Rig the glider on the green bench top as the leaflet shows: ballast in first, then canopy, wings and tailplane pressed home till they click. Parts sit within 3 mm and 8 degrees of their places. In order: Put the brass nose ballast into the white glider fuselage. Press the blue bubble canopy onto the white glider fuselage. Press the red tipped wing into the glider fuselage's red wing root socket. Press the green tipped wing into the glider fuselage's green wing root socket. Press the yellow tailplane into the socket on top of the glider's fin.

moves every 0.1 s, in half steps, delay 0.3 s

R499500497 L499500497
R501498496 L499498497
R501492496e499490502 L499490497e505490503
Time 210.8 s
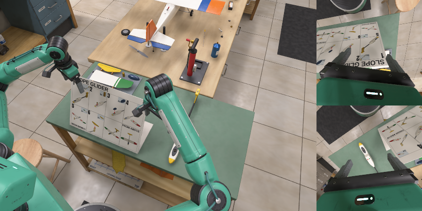C553 R500687372501600500426501567110e538673297 L402695427500600500426500567110e317681417

R501480496e499478502 L501480496e505478503
R499468497e499466502 L501468496e505466503
R499462497e499458502 L501460496e505458503
R499452497e499452502 L499452497e505452503
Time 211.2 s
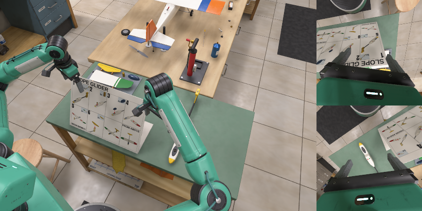C553 R500686372501600500426501567110e538672297 L402694427500600500426500567110e317680417

R501446496e498448503 L499446497e508450503
R501444496e498446503 L501442496e509450504
R499448497e498448503 L501446496e509452504
R499454497e499452502 L499454497e505454503
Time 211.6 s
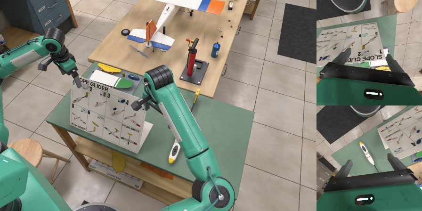C553 R500676372501600500426501567110e538664297 L402684427500600500426500567110e318672417

R499456497e499454502 L499458497e503454502
R501458496e499454502 L499458497e503454502
R501456496e499454502 L501456496e505454503
R501456496e499454502 L501454496e505454503
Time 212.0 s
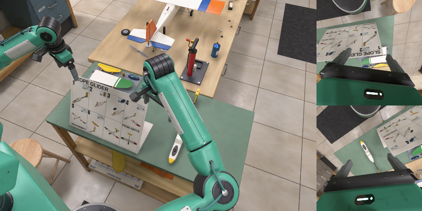C553 R500665372501600500426501567110e538653297 L402673427500600500426500567110e318661417

R499456497e499454502 L501454496e505454503
R499454497e499452502 L499454497e505454503
R499454497e499452502 L499454497e505452503
R501454496e499454502 L499454497e505452503
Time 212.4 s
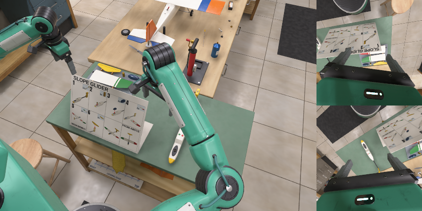C553 R500655372501600500426501567110e538643297 L402664427500600500426500567110e318652417

R501456496e499454502 L501454496e505454503
R501454496e499452502 L501452496e505452503
R501456496e499452502 L501456496e505452503
R501456496e499454502 L499456497e505454503
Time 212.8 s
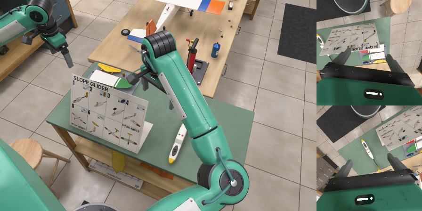C553 R500645372501600500426501567110e538633297 L402654427500600500426500567110e318642417

R499458497e499454502 L499458497e503454502
R499466497e500458500 L501464496e502456501
R501476496e500470500 L501476496e502468501
R501488496 L501486496e505486503
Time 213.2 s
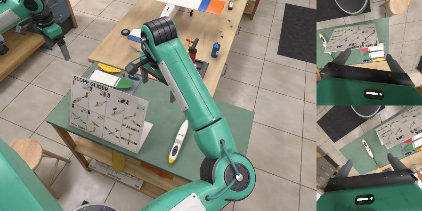C553 R500636372501600500426501567110e538623297 L402644427500600500426500567110e318632417

Le508494503
hold
R501500496
hold
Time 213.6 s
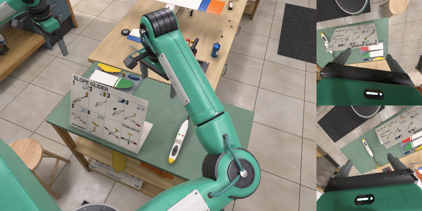C553 R500631372501600500426501567110e538617297 L402639427500600500426500567110e317625417

L501500496
B501500498
B504501489
B509501477
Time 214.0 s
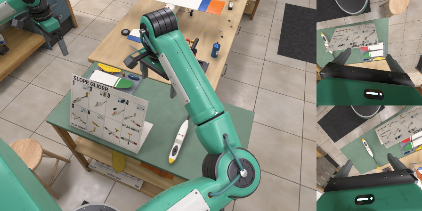C553 R500631372501600500426501567110e538617297 L402639427500600500426500567110e317625417

B514502463
B518502452
B522503441
B525503433
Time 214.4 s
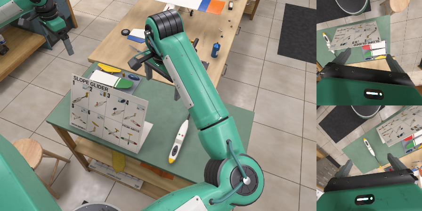C553 R505631369501600500429501570110e540617294 L409639429501600500429500570110e323625421

B527503426
B528503424
B529503422
B528503424
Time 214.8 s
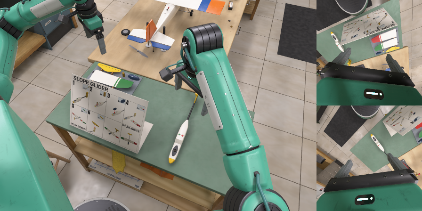C553 R527631356501600500442501582110e547617277 L444640432500600500443500582110e355625438

B527502428
B525502433
B522502440
B518502451
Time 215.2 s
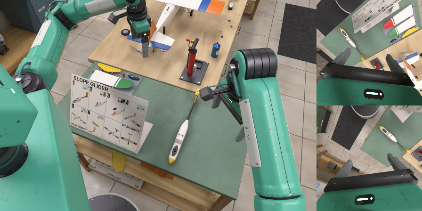C553 R551632336501600499462501593110e552617251 L487641428500600499463501593110e400625453

B514502462
B509502476
B504501489
hold
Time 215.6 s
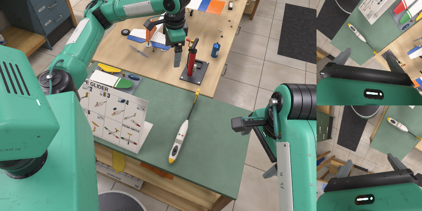C553 R564631313501600500478501598110e551617230 L515639416500600500478500598110e438624457

hold
hold
hold
hold
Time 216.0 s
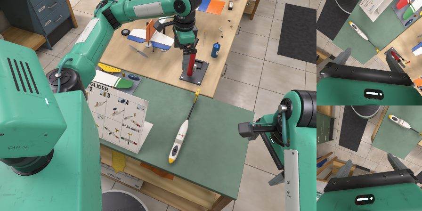C553 R565631311501600499481501598110e551617225 L520640414500600500481500598110e448624457

hold
hold
hold
hold
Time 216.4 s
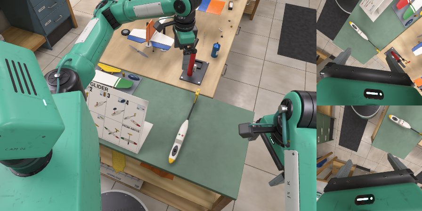C553 R566631311501600499481501598110e551617225 L521640414500600500481500598110e448624457

hold
R497502498
R493506503502498501500
R489514510506496506500e502500523
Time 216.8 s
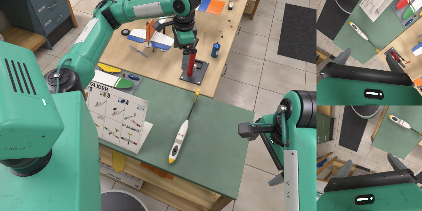C553 R565631310501600499481501598110e551617225 L520639414500600500481500598110e448624457

R481522519510496511500e502506518
R473528530515494514500e503508521 L498500496
R464534541519492519500e503510521
R455540547522492524500e503516521
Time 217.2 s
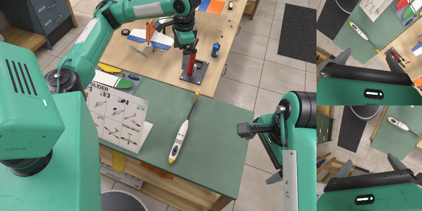C553 R564633312498600502479498598110e551617226 L520640414500600500481500598110e448625457

R447540556526492529500e502518518
R441542562530494534500e503522521
R435538567534498539500e502526518
R431532569535504545500e503528517
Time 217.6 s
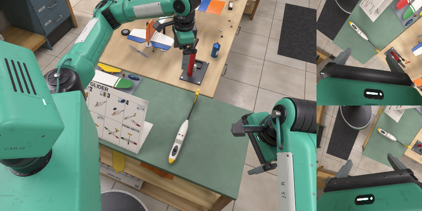C553 R557641322482597515476481595110e551620225 L520640414500600500481500598110e447624457

R431526572538510548500e502530518
R438520574538516551500e502530516
R449514574537524553500e501534520
R466508574533532555500e500536514
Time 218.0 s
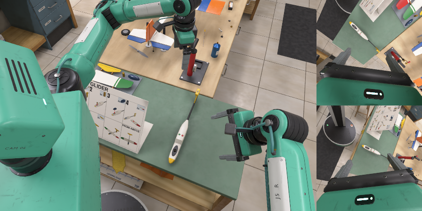C553 R543648337455582536485453587110e551625225 L520639414500600500481500598110e448624457

R483512570531538556500e500536519
R502522566523546556500e499540516
R524528561517554554500e498542518
R543548552508560553500e497542515
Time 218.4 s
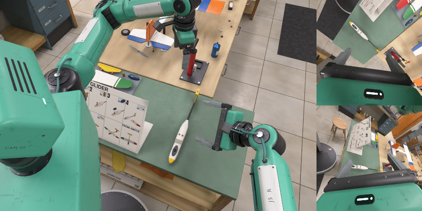C553 R534651354439548563523434572110e551630225 L520640414500600500481500598110e447624457

R560566539502562549500e497536512
R567588525494564546500e496540514
R571608508486564543500e496538514
R569626493479562539500e496534514
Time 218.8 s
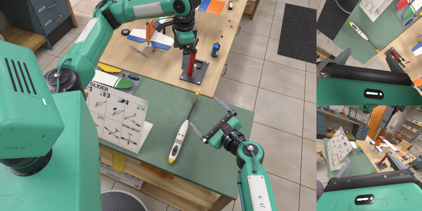C553 R540659367457520588571447547110e550638225 L520640414500600500481500598110e447624457

R563638477473560535500
R550644461468556531500
R538646446464550529500e497518515
R526640438462544525500e498516518
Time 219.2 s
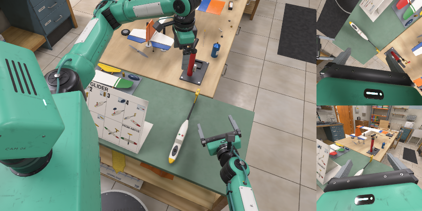C553 R555682368493522597596476512110e549646224 L520640414500600500481500598110e448625457

R514632435462538521500e498514518
R502616435466532519500e500510519
R497596438470526516500e501506520
R493580445472520513500e501504520
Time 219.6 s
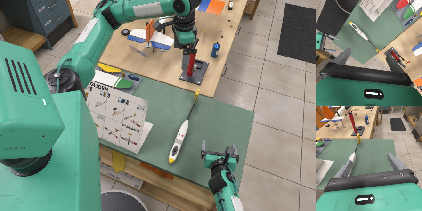C553 R563712358519548586598495481110e547652222 L520640414500600500481500598110e448624457

R492560454479516510500
R491542466486510507500
R494524480491506503500
hold
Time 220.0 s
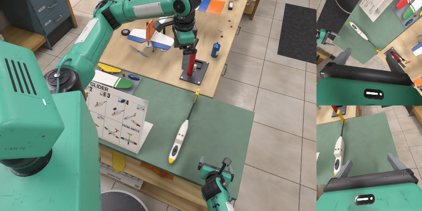C553 R563731346527566570593500464110e546655222 L520640414500600500481500598110e447624457

R497502498
hold
hold
hold
